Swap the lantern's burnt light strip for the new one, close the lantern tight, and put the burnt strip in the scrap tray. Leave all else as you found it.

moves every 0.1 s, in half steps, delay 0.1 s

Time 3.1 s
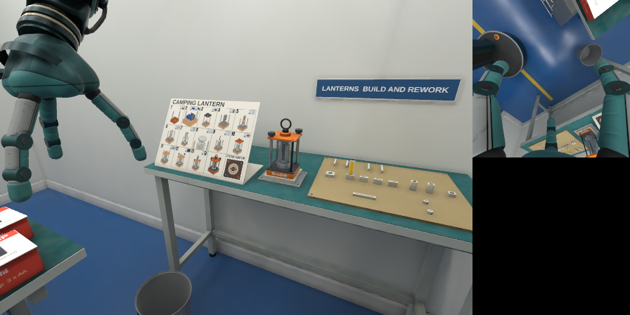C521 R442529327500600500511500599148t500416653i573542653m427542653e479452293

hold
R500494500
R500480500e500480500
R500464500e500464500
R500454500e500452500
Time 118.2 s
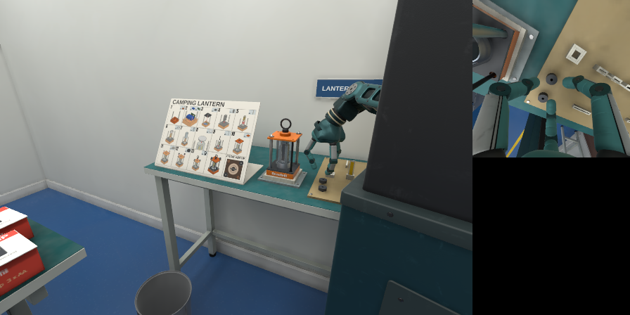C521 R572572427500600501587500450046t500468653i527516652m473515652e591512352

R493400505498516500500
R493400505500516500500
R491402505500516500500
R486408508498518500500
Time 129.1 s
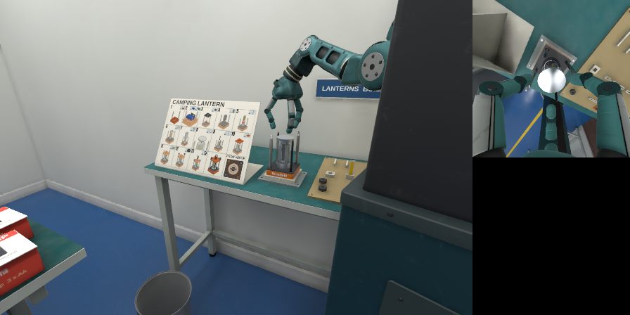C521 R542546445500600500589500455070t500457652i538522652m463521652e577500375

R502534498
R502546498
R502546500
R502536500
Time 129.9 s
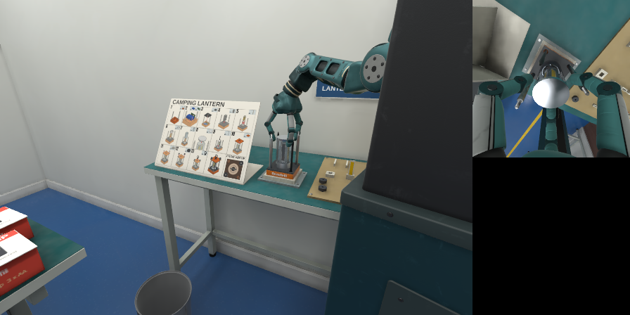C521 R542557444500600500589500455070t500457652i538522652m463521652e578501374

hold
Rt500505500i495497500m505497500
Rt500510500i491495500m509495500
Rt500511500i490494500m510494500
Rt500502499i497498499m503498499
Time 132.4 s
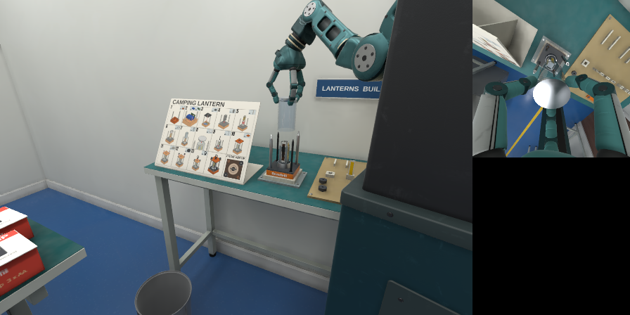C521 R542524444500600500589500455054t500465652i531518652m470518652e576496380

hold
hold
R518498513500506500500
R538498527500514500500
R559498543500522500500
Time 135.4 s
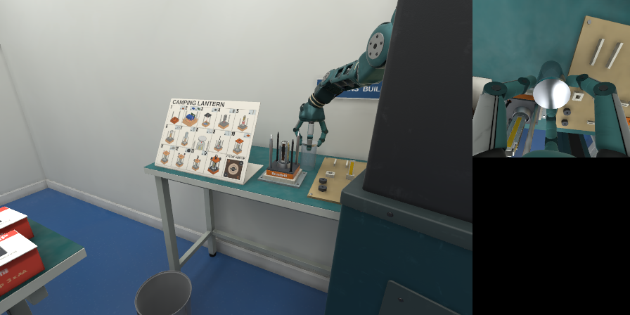C521 R570569465500600501567500426058t500463652i532519652m468518652e587490390

R500484500t500497500i502501500m498501500
R500472498t500498500m498501500
R500462498m498501500
R500464500t500499500i501501500
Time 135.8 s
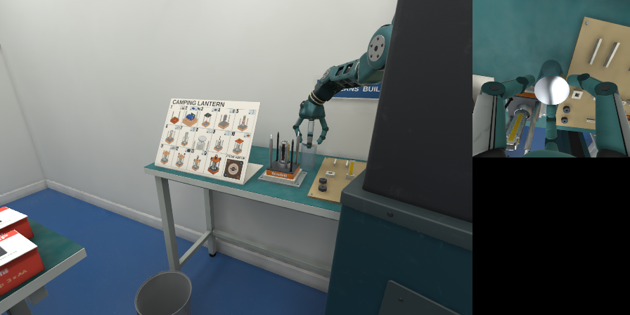C521 R570564465500600501567500426062t500460652i534520652m466520652e587492387

R500474500
R500486500
hold
hold
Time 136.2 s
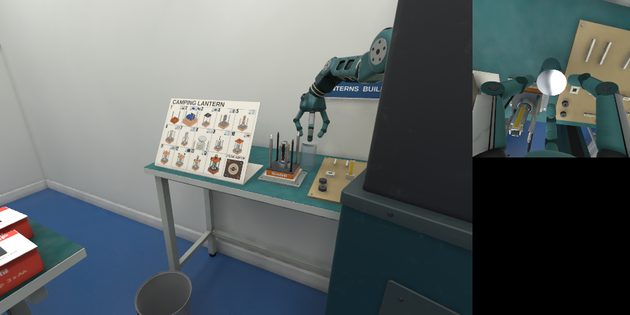C521 R570560465500600501567500426064t500459652i535520652m465520652e587493386

R496484497498498502500t500502500i498499500m502499500
R489466492500494502500t500507500i493496500m507496500
R482450487500490500500t500511500i490494500m510494500
R473444479500488500500t500511500i490494500m510494500
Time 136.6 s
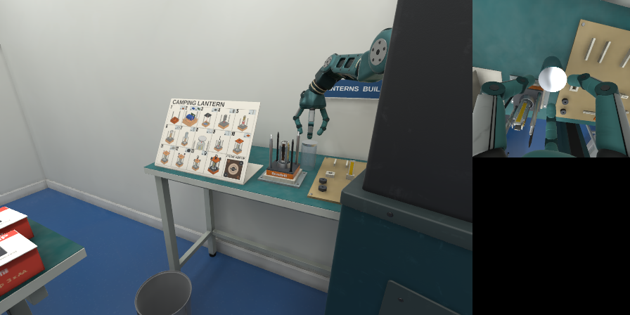C521 R569555464500600500570500428056t500464652i531518652m469518652e587494385

R464450473500484500500t500511500i490494500m510494500
R457464468498476500500t500511500i490494500m510494500
R448480462498472500500t500511500i490494500m510494500
R440490459500468500500t500511500i490494500m510494500
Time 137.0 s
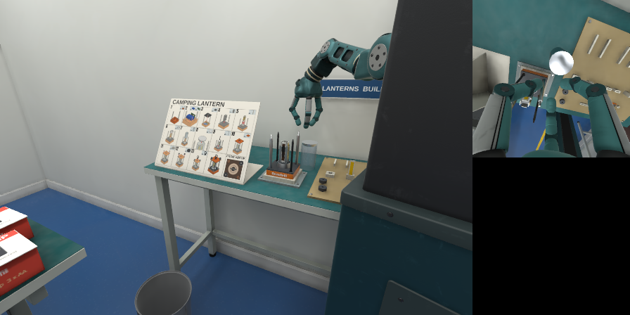C521 R560545458500600500579500439027t500478652i519511652m481511652e584496382

R437498454500468500500t500502500i497498499m503498499
R437500452498468500500t500505498i492495496m508496496
R441506455498468500500t500503500i498499500m502499500
R448516460500470500500t500503499i496498499m504498499
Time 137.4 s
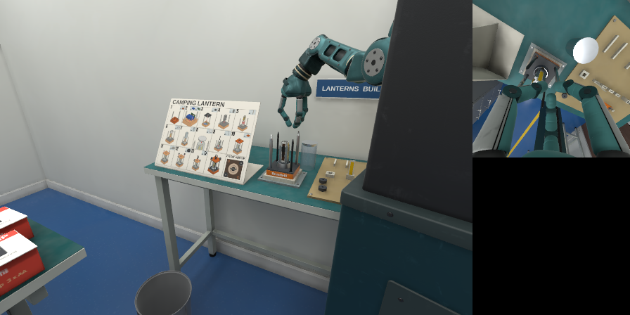C521 R547545448500600500591500460009t500486651i511506650m489506650e579498378

R460530471500476502500t500505498i494496497m506496497
R475536481500484502500t500499501i501501501m498501501
R487528492500492500500t500502500i498499500m502499500
R496516497500496500500t500498502i503502503m497502503
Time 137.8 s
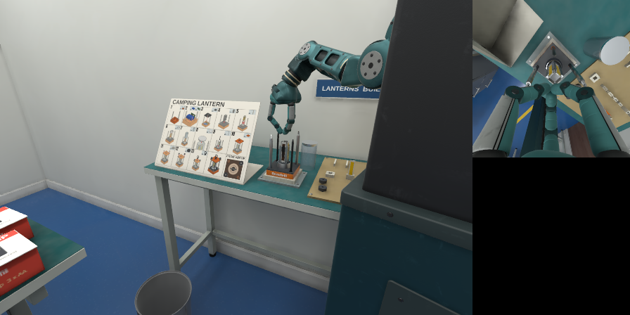C521 R539551443500600500597500474004t500488651i508505650m491505650e577500375

Rt500501500i499499500m501499500
Rt500499501i502501501m498501501
R500500500i502501501
hold
R500504500
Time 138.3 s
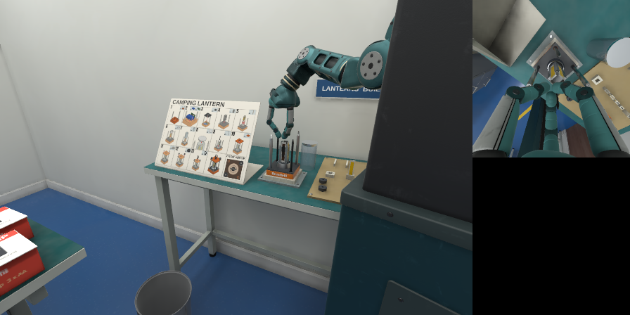C521 R539552442500600500597500475007t500488652i510506652m490506652e577500376

R500520500
R498534498
R498530498
R500518500
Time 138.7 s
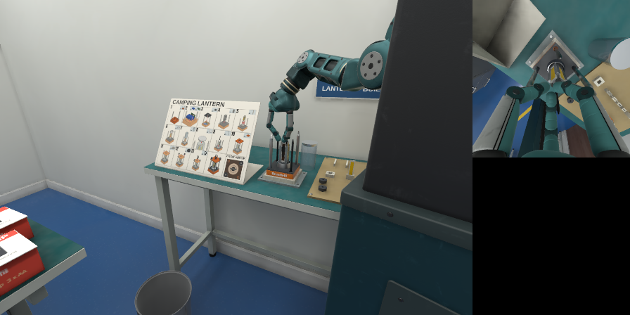C521 R539557442500600500597500475008t500488652i511506653m490506652e577500375

hold
hold
hold
hold
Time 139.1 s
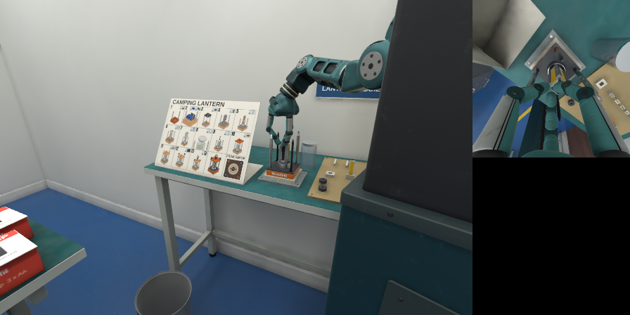C521 R539559442500600500597500475008t500488652i511506653m490506652e577500375

Rt500505500i496497500m503498501
hold
Rt500505500i495497500m504498500
Rt500501500i498499499m501499499
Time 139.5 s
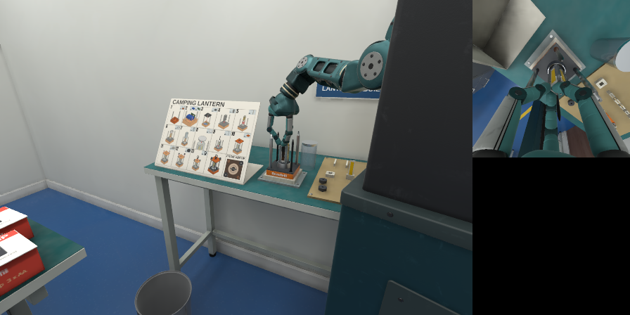C521 R539559442500600500597500475002t500491653i508505653m491505653e577500375

Rt500504498i494497497m505497497
Rt500507495i490494493m509495494
R500498500t500508495i489494493m510494494
R500494500t500507496
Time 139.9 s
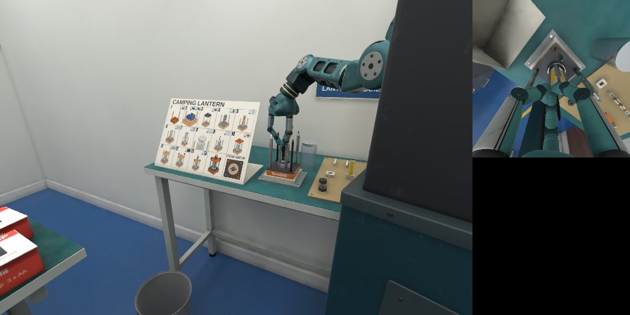C521 R539559442500600500597500475000t500492652i507504653m493504652e577500375

R500484500
R500470500
R500454500
R500440500
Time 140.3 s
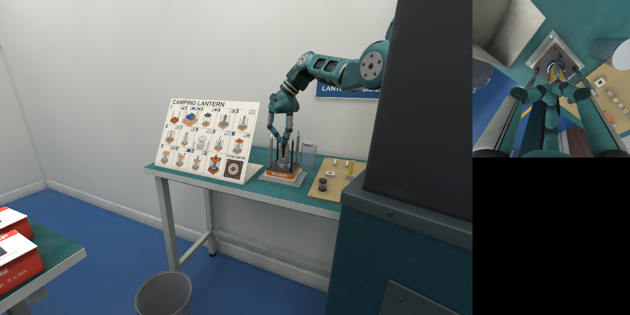C521 R539554442500600500597500475000t500493652i507504652m493504652e577500375

R500438500
R500444500
R500458500
R500474500
